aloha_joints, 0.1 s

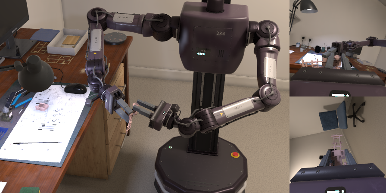R joints 53 96 -75 112 -2 34 168, 509 -289 147, 57 77 -29, -25 -17 -95, 44. L joints 56 6 -72 67 -17 46 -116, 483 -256 180, -21 -95 24, -94 26 20, 23. Torso joints 573. Camera 1766 17 1064, -83 -16 -54, -19 98 0
[0.982, 0.103, -1.253, 1.173, -0.301, 0.800, -2.031, 0.21, 0.934, 1.680, -1.313, 1.952, -0.042, 0.601, 2.931, 0.40, 0.573]

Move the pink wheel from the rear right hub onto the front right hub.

[0.987, 0.107, -1.251, 1.181, -0.309, 0.793, -2.022, 0.14, 0.935, 1.680, -1.312, 1.953, -0.039, 0.600, 2.937, 0.32, 0.573]
